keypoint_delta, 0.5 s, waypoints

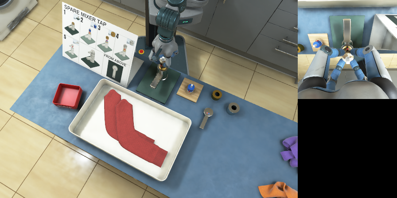R 67 884 572, -1 100 -2, -30 2 96, 28, tips 0 -23 156, 25 0 157, 0 23 157, -22 0 157. Base. Camera 1057, 0 92 39, 100 0 0

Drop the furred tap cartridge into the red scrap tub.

R441437489473469427478490395t500517491i471500484m500472485r529500483 B500500500
